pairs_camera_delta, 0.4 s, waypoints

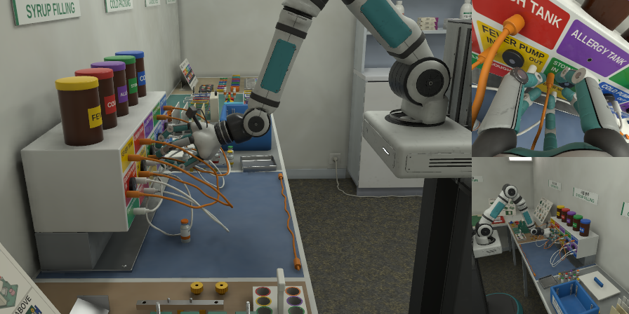R -182 -6 1218, -93 33 15, 20 12 97, 38, tips 0 -26 146, 26 -8 147, 17 24 148, -15 21 147, -24 -8 147. Base. Camera 1375, -2 -94 -33

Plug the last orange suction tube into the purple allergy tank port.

position x=+14 y=-9 z=-3 grip=-4 thumb thumb_x=+0 thumb_y=+0 thumb_z=+0 index index_x=-2 index_y=+1 index_z=+0 middle middle_x=-3 middle_y=-4 middle_z=-1 ring ring_x=+1 ring_y=-1 ring_z=+0 little little_x=+0 little_y=+0 little_z=+0 | base forward=+0 left=+0 turn_left=+0.0
